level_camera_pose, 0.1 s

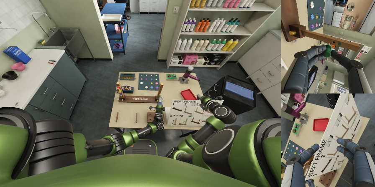R 452 634 302, 29 86 41, 46 25 -85, 45, tips 0 -32 145, 12 31 147, -12 30 147. L 177 743 395, 21 25 94, -7 -96 27, 10, tips 0 13 143, 12 -14 145, -12 -14 145. Base. Camera 955, 0 86 51, 100 0 0
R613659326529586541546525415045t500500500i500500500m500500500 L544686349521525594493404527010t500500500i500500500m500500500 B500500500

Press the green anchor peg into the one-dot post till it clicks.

Rt500499501 L545685353526513596499401514000t500474486i500524488m500525488
